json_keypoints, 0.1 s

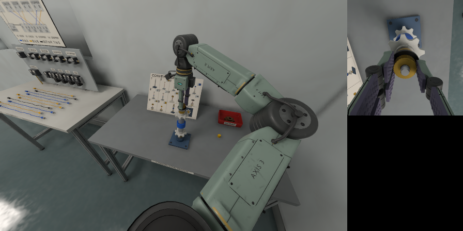R 708 -82 284, 0 0 -100, -88 47 0, 31. Base. Camera 241 -6 605, 76 -5 -65, -7 -100 0
{"arm": {"points": [708.1, -82.4, 403.6, 730.1, -94.5, 283.6, 685.6, -70.5, 283.7]}, "base": [0.0, 0.0, 0.000]}

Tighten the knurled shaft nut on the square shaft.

{"arm": {"points": [707.9, -82.5, 403.8, 721.7, -96.8, 283.8, 693.8, -68.0, 283.9]}, "base": [0.1, 0.0, 0.000]}
